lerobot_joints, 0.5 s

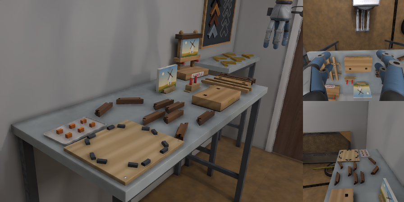R joints 24 24 111 0 45 -114, 652 -202 1115, 0 0 -100, 0 100 0, 113, tips 18 -64 147, 18 65 147, -18 65 147, -18 -65 147. Torso joints 553. Base. Camera 383 986 1252, 56 -76 -35, -79 -61 5
{"j1.pos": 23.6, "j2.pos": 24.2, "j3.pos": 110.9, "j4.pos": 0.0, "j5.pos": 44.8, "j6.pos": -113.6, "grip.pos": 90, "thumb_x.pos": 18.4, "thumb_y.pos": -64.5, "thumb_z.pos": 146.9, "index_x.pos": 18.4, "index_y.pos": 64.8, "index_z.pos": 147.1, "middle_x.pos": -18.4, "middle_y.pos": 64.8, "middle_z.pos": 147.1, "ring_x.pos": -18.4, "ring_y.pos": -64.8, "ring_z.pos": 147.1, "t1.pos": 553.4, "forward.pos": 0.0, "left.pos": 0.0, "turn_left.pos": 0.0}

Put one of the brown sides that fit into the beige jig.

{"j1.pos": 23.6, "j2.pos": 24.2, "j3.pos": 110.9, "j4.pos": 0.0, "j5.pos": 44.8, "j6.pos": -113.6, "grip.pos": 64, "thumb_x.pos": 18.4, "thumb_y.pos": -50.9, "thumb_z.pos": 147.0, "index_x.pos": 18.4, "index_y.pos": 43.8, "index_z.pos": 147.0, "middle_x.pos": -18.4, "middle_y.pos": 43.8, "middle_z.pos": 147.0, "ring_x.pos": -18.4, "ring_y.pos": -43.8, "ring_z.pos": 147.0, "t1.pos": 553.3, "forward.pos": 0.0, "left.pos": 0.0, "turn_left.pos": 0.0}
